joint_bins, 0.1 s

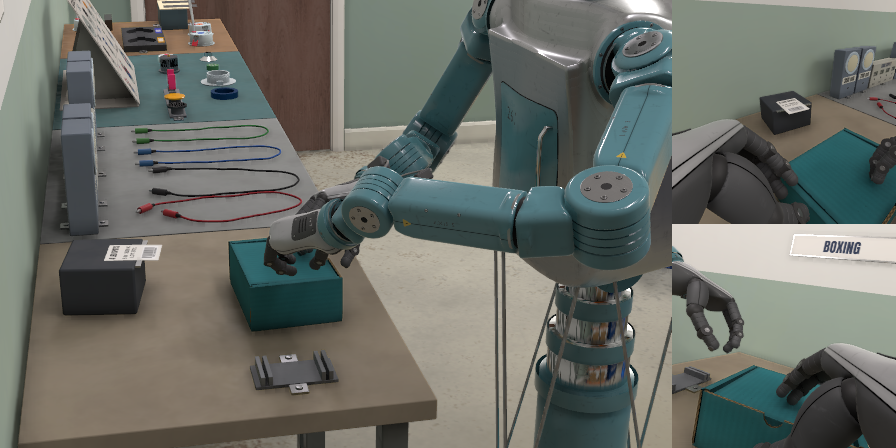R joints 25 28 -56 122 -17 -49 82, 464 3 72, 35 58 -73, 91 -2 42, 53, tips 15 14 124, 21 80 125, 4 83 126. L joints 68 52 -70 98 91 -38 27, 535 125 115, -21 -60 -77, -94 34 -1, 17, tips 15 -29 124, 21 -62 125, 4 -60 126. Torso joints 260. Base. Camera 880 1497 724, -26 -90 -36, -96 28 0

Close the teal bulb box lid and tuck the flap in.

131 124 129 132 126 116 124 111 128 133 128 128 124 128 128 125 127 125 123 135 115 147 118 101 22 128 127 128 128 129 128 128 129 128 128 128 128 128
